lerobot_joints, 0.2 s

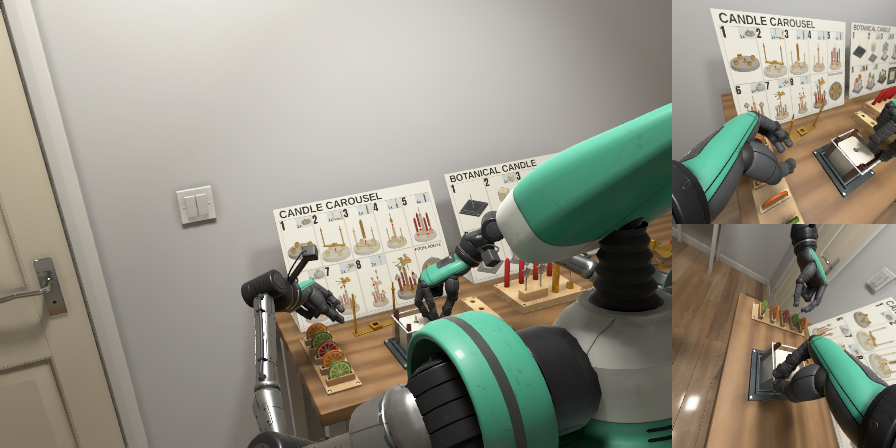R joints 65 28 -49 98 71 -76 -11, 520 -1 951, 0 6 -100, 42 91 6, 4, tips 16 36 125, 24 51 126, 7 58 126, -10 42 59, -22 41 53. L joints 46 39 -16 91 77 -73 22, 591 193 972, -11 -65 -75, -99 16 1, 16, tips 15 -31 124, 24 -62 125, 6 -62 125, -10 -40 66, -21 -39 60. Torso joints 227. Base. Camera -393 475 1561, 89 -27 -35, -32 -94 -9
{"right_j1.pos": 64.9, "right_j2.pos": 28.4, "right_j3.pos": -48.5, "right_j4.pos": 98.4, "right_j5.pos": 71.4, "right_j6.pos": -75.7, "right_j7.pos": -10.9, "right_grip.pos": 4, "right_thumb_x.pos": 15.5, "right_thumb_y.pos": 36.4, "right_thumb_z.pos": 125.2, "right_index_x.pos": 24.1, "right_index_y.pos": 51.3, "right_index_z.pos": 126.0, "right_middle_x.pos": 6.5, "right_middle_y.pos": 58.4, "right_middle_z.pos": 125.9, "right_ring_x.pos": -9.8, "right_ring_y.pos": 41.7, "right_ring_z.pos": 59.2, "right_little_x.pos": -21.7, "right_little_y.pos": 40.7, "right_little_z.pos": 53.4, "left_j1.pos": 45.6, "left_j2.pos": 39.3, "left_j3.pos": -15.6, "left_j4.pos": 90.9, "left_j5.pos": 76.6, "left_j6.pos": -72.9, "left_j7.pos": 22.5, "left_grip.pos": 16, "left_thumb_x.pos": 15.4, "left_thumb_y.pos": -31.3, "left_thumb_z.pos": 123.9, "left_index_x.pos": 24.0, "left_index_y.pos": -62.3, "left_index_z.pos": 125.4, "left_middle_x.pos": 6.2, "left_middle_y.pos": -62.0, "left_middle_z.pos": 125.1, "left_ring_x.pos": -10.0, "left_ring_y.pos": -40.3, "left_ring_z.pos": 65.9, "left_little_x.pos": -21.4, "left_little_y.pos": -39.2, "left_little_z.pos": 59.9, "t1.pos": 227.2, "forward.pos": 0.0, "left.pos": 0.0, "turn_left.pos": 0.0}

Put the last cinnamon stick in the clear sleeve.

{"right_j1.pos": 65.2, "right_j2.pos": 28.3, "right_j3.pos": -48.4, "right_j4.pos": 98.3, "right_j5.pos": 71.5, "right_j6.pos": -76.0, "right_j7.pos": -10.9, "right_grip.pos": 9, "right_thumb_x.pos": 15.5, "right_thumb_y.pos": 33.4, "right_thumb_z.pos": 125.2, "right_index_x.pos": 25.1, "right_index_y.pos": 57.3, "right_index_z.pos": 127.0, "right_middle_x.pos": 6.5, "right_middle_y.pos": 61.4, "right_middle_z.pos": 125.9, "right_ring_x.pos": -9.9, "right_ring_y.pos": 41.1, "right_ring_z.pos": 59.1, "right_little_x.pos": -21.4, "right_little_y.pos": 40.8, "right_little_z.pos": 53.3, "left_j1.pos": 45.7, "left_j2.pos": 42.5, "left_j3.pos": -18.6, "left_j4.pos": 96.9, "left_j5.pos": 69.1, "left_j6.pos": -74.2, "left_j7.pos": 27.0, "left_grip.pos": 17, "left_thumb_x.pos": 15.5, "left_thumb_y.pos": -31.2, "left_thumb_z.pos": 123.9, "left_index_x.pos": 24.1, "left_index_y.pos": -62.4, "left_index_z.pos": 125.1, "left_middle_x.pos": 6.0, "left_middle_y.pos": -62.1, "left_middle_z.pos": 125.2, "left_ring_x.pos": -10.0, "left_ring_y.pos": -40.3, "left_ring_z.pos": 66.0, "left_little_x.pos": -21.1, "left_little_y.pos": -39.2, "left_little_z.pos": 60.0, "t1.pos": 227.2, "forward.pos": 0.1, "left.pos": 0.1, "turn_left.pos": 0.0}
